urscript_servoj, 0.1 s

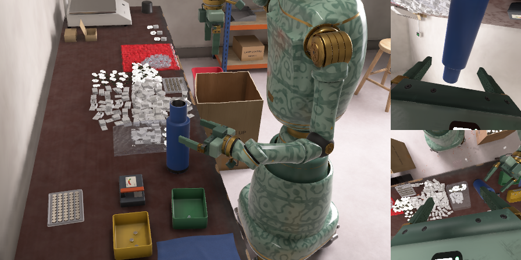R joints 132 4 -95 90 -93 107 -130, 408 52 385, 0 0 -100, 0 100 0, 110. L joints 5 7 23 110 112 -77 -49, 495 245 174, 72 -70 0, 70 72 0, 110. Torso joints 270. Camera 715 1370 931, -16 -82 -55, -98 18 3
servoj([2.2961, 0.0633, -1.6504, 1.5648, -1.6197, 1.8650, -2.2641]) # right
rq_move(0) # right
servoj([0.0813, 0.1160, 0.4011, 1.9214, 1.9557, -1.3466, -0.8573]) # left
rq_move(1) # left
set_torso([0.270])

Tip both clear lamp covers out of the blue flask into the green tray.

servoj([0.0395, 0.1568, 0.4589, 1.9729, 2.0375, -1.3873, -0.8133]) # left
